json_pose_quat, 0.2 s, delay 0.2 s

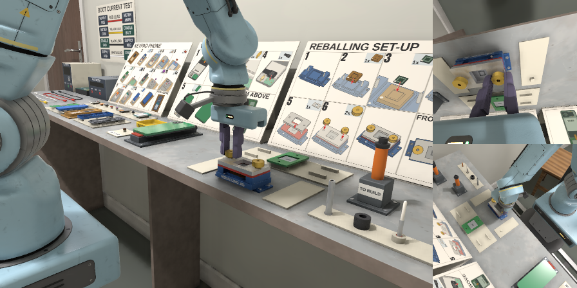R 410 -120 54, 1 0 -100, -3 100 0, 20. Camera -29 -548 237, 66 70 -27, 73 -69 2
{"arm": {"position": [0.410, -0.120, 0.054], "rotation": [0.004, -0.015, 1.000, -0.001], "gripper": 0.020}}

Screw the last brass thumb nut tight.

{"arm": {"position": [0.418, -0.122, 0.055], "rotation": [0.003, 0.413, 0.911, 0.003], "gripper": 0.000}}
